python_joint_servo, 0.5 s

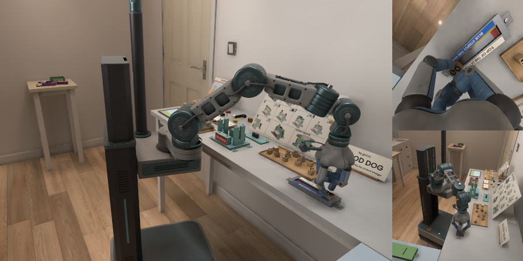R joints 87 -51 43 68 -1 69 -50, 468 -446 45, 1 0 -100, 96 27 1, 26, tips 0 -22 157, -22 0 94, 0 22 158, 16 0 122. Torso joints 498. Base. Camera -178 -1048 528, 28 89 -36, 96 -29 2
arm.servo_j([1.513, -0.896, 0.758, 1.180, -0.013, 1.201, -0.880])
arm.gripper.move(0.026)
arm.move_thumb(0.000, -0.022, 0.157)
arm.move_index(-0.022, 0.000, 0.094)
arm.move_middle(0.000, 0.022, 0.158)
arm.move_ring(0.016, 0.000, 0.122)
torso.move(0.498)
base.move(0.000, 0.000, 0.000)

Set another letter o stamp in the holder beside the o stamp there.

arm.servo_j([1.489, -0.953, 0.658, 1.209, 0.002, 1.277, -1.110])
arm.move_thumb(0.000, -0.023, 0.157)
arm.move_index(-0.023, 0.000, 0.098)
arm.move_middle(0.000, 0.023, 0.157)
arm.move_ring(0.025, 0.000, 0.106)
